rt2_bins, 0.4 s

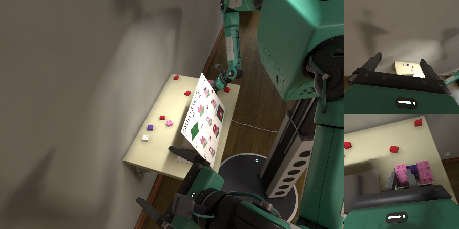R 260 -432 70, 63 -30 -71, -43 -91 0, 30. L 537 420 635, 65 -68 -34, -61 -73 30, 110. Base. Camera 491 637 1065, 1 -66 -75, -99 7 -8

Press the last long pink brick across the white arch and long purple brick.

0 128 129 118 129 129 128 210 128 129 128 128 128 128 0 128 128 128
